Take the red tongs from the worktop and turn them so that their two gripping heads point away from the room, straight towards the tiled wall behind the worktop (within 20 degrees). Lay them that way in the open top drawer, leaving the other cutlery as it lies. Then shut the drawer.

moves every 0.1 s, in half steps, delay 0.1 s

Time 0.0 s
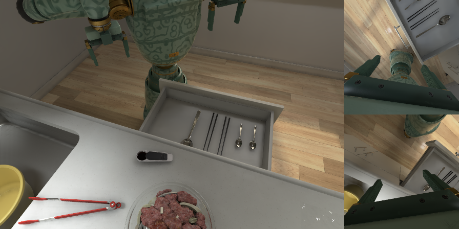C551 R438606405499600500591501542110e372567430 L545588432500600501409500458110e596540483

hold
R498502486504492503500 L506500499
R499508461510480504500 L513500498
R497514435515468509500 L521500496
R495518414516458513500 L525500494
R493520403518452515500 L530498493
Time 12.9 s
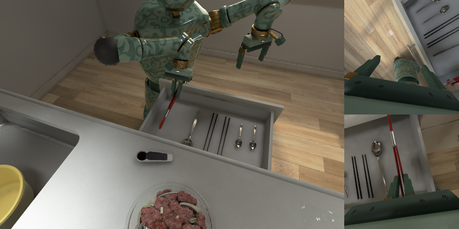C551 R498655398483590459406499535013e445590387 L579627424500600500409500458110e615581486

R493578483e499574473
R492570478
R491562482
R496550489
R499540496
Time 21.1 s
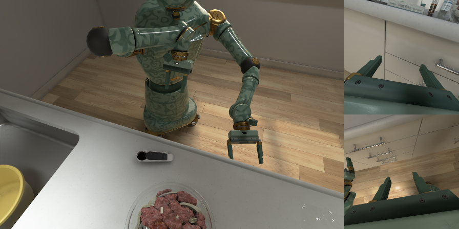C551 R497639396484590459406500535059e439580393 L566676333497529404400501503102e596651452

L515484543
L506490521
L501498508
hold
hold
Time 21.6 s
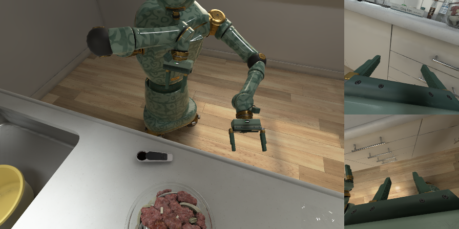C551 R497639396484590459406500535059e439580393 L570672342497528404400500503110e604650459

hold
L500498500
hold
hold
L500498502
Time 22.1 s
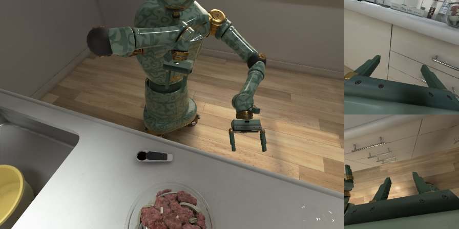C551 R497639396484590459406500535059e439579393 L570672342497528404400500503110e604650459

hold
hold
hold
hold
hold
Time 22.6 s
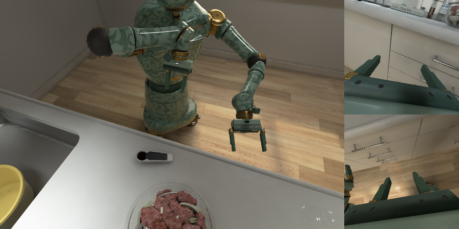C551 R497639396484590459406500535059e439579393 L570672342497528404400500503110e604650459

done
